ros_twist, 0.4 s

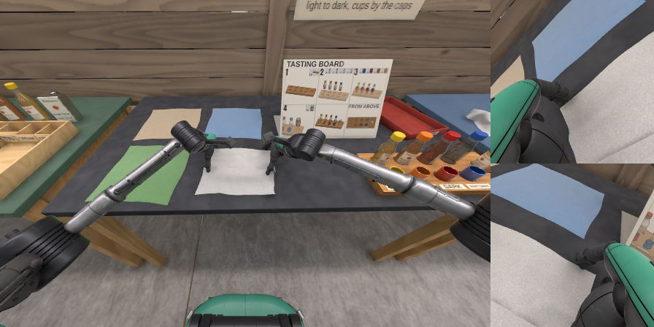R 579 -79 16, 8 33 -94, 100 2 9, 96, tips 16 -14 122, 24 106 124, 6 106 125, -10 40 66, -21 39 60. L 590 128 16, 9 5 -99, -99 6 -9, 96, tips 15 13 122, 23 -106 124, 6 -107 125, -10 -40 66, -21 -39 60. Base. Head 0 38. Camera 150 0 449, 68 0 -73, 0 -100 0

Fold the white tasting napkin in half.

right_twist: {linear: {x: 0.000, y: -0.001, z: 0.043}, angular: {x: 0.00, y: 0.00, z: 0.00}}
right_gripper: {position: 0.096}
right_thumb: {thumb_x: 0.000, thumb_y: 0.000, thumb_z: 0.000}
right_index: {index_x: 0.000, index_y: 0.000, index_z: 0.000}
right_middle: {middle_x: 0.000, middle_y: 0.000, middle_z: 0.000}
right_ring: {ring_x: 0.000, ring_y: 0.000, ring_z: 0.000}
right_little: {little_x: 0.000, little_y: 0.000, little_z: 0.000}
left_twist: {linear: {x: -0.002, y: 0.000, z: 0.042}, angular: {x: 0.00, y: 0.00, z: 0.00}}
left_gripper: {position: 0.096}
left_thumb: {thumb_x: -0.004, thumb_y: 0.004, thumb_z: -0.003}
left_index: {index_x: 0.000, index_y: 0.000, index_z: 0.000}
left_middle: {middle_x: 0.000, middle_y: 0.000, middle_z: 0.000}
left_ring: {ring_x: 0.000, ring_y: 0.000, ring_z: 0.000}
left_little: {little_x: 0.000, little_y: 0.000, little_z: 0.000}
cmd_vel: {linear: {x: 0.001, y: 0.000}, angular: {z: 0.000}}
head: {pan: 0.00, tilt: 0.00}
